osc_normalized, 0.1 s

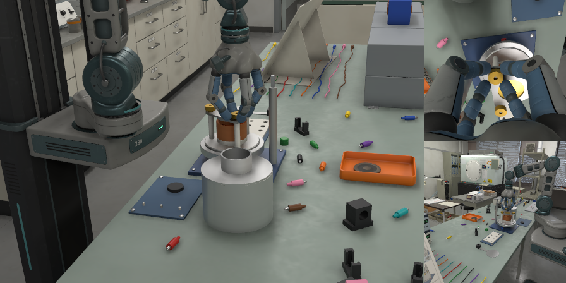R 448 -23 149, 0 0 -100, -72 70 0, 27, tips 0 -22 158, 23 0 158, 0 24 158, -24 0 158. Base. Camera 904 -1099 567, -40 83 -39, 91 42 -4

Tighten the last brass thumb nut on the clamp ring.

[-0.001, 0.000, 0.004, 0.001, 0.002, 0.059, 0.92, 0.000, -0.032, -0.005, 0.032, 0.000, -0.005, 0.000, 0.026, -0.005, -0.018, 0.000, -0.007, 0.000, 0.000, 0.000]
